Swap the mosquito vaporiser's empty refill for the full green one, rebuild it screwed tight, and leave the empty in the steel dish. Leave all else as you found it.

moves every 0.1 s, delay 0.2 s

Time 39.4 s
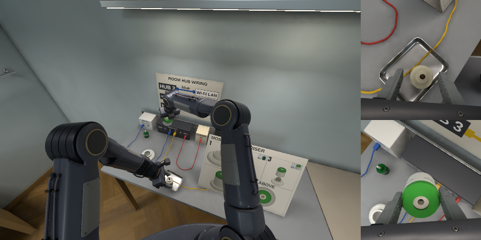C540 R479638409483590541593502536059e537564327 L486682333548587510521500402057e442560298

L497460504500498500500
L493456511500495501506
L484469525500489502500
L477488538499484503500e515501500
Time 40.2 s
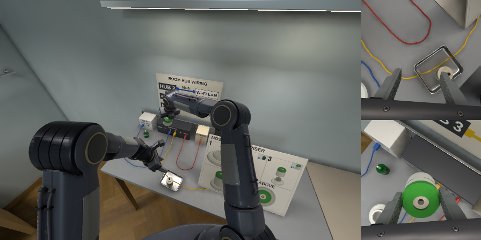C540 R479638410483590540593502536059e537564327 L475665350541589520545500411063e451552289

L472501545502480501500
L473500545502481500500
L472500545502481500500
L471500545503481500500
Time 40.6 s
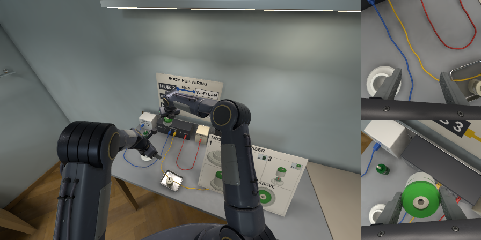C540 R479637409483590541593502536059e537564326 L463665369532589531568501426063e454559296

L472500545504480499500
L472499544504481498500
L473499544504481498500
L472499545505481498500
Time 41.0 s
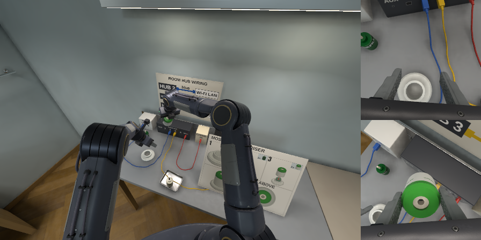C540 R479637409483590541593502536059e537564326 L451666389523588542586503448063e455568304

L474500543506482497500
L473502542506483496500
L480507530504487497500
L488512517503492499500
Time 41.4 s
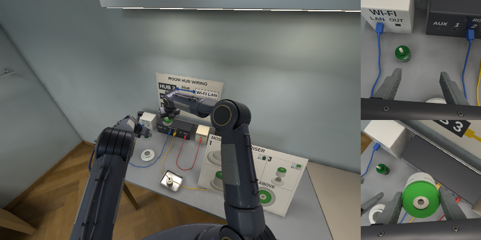C540 R479637409483590541593502536059e537564326 L439666408513584552596501473063e453582311

L495509508
L499503502501499500500
L500498499
hold
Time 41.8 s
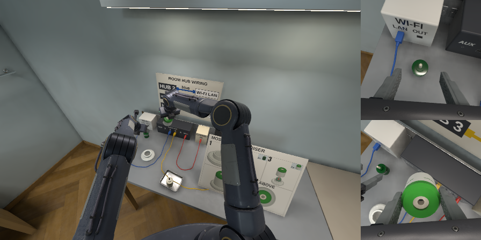C540 R479637409483590541593502536059e537564326 L435670415510582556599500483063e452588314

L500499500
L501503510
L502509517
L502522513
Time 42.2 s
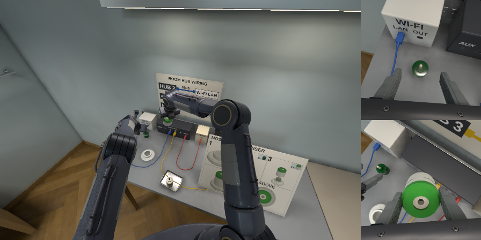C540 R479637409483590541593502536059e537564326 L435669416510582556599500483063e451590315

L502530506
L500528500
L500518499
L500508498
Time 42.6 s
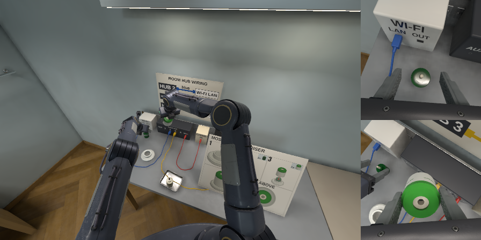C540 R479637409483590541593502536059e537564326 L436679421509582556599500483063e450602318

hold
L500499499
L500499499500500500460
L500499498500500500460
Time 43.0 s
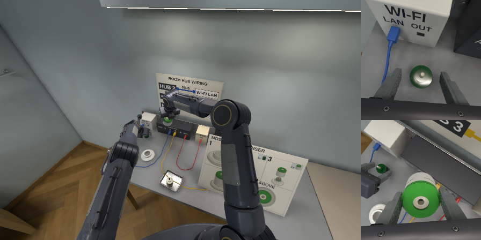C540 R479637409483590541593502536059e537564326 L436683421509582556599500483063e449603318

L500499498500500500460
hold
L500499499500500500460
L500499499501500500464
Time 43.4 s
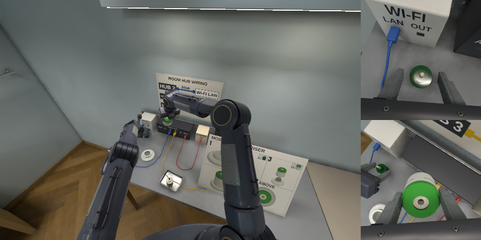C540 R479637409483590541593502536059e537564326 L436683421510582556599500483042e449603318

hold
L500499498500500500500
hold
hold
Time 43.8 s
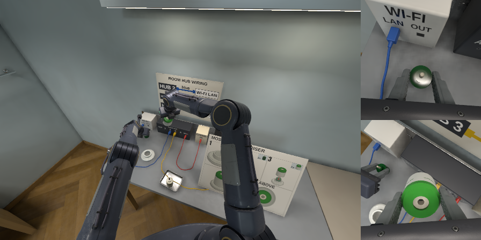C540 R479637409483590541593502536059e537564326 L436683421509582557599500483035e449603318

hold
hold
L500488499
L500477497
L503468486500504500500e506470493
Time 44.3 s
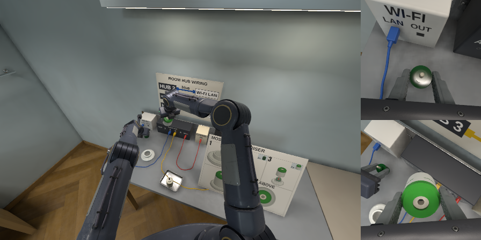C540 R479637409483590540593502536059e537564326 L436682421510582556599500483035e449602318

L506468473499508500500
L509478460499512500500
L512492451499514500500
L514499447499515500500
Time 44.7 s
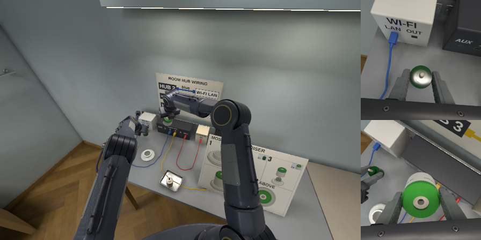C540 R479637409483590540593502536059e537564326 L438670411515582555596500473035e451585313

L515500445499516500500
L514500446500516499500
L512501449500516499500e476476483
L509505462500512499500e482488490
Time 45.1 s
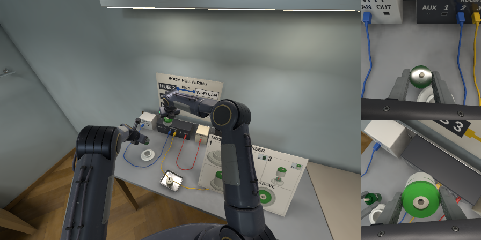C540 R479637409483590540593502536059e537564326 L444670389526582550588500453035e443568304

L506510478500507499500
L503508490
L500502496500501500500
hold
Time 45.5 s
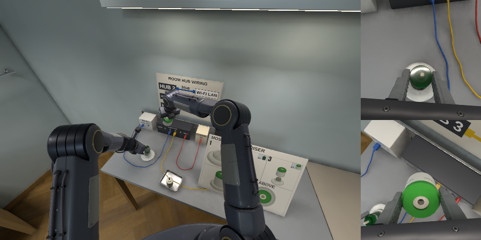C540 R479637409483590541593502536059e537564326 L447673378533582547582500443035e437565301

L500499499
L500500499
L499503499
L499506499
L499507499
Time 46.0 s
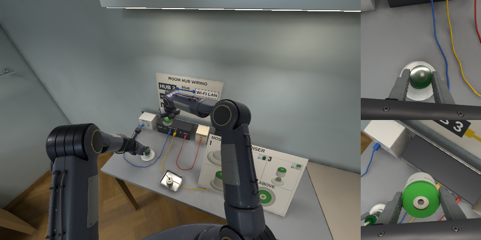C540 R479637409483590541593502536059e537564326 L447673378533582547582500442035e436565301

L500507499
L500509499
L500511499
L500511499
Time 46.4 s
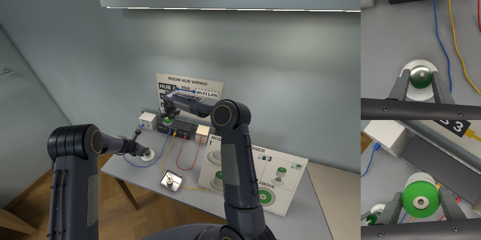C540 R479637409483590541593502536059e537564326 L447677378533582547582500442035e435567302

L500509499
L500505499
hold
hold
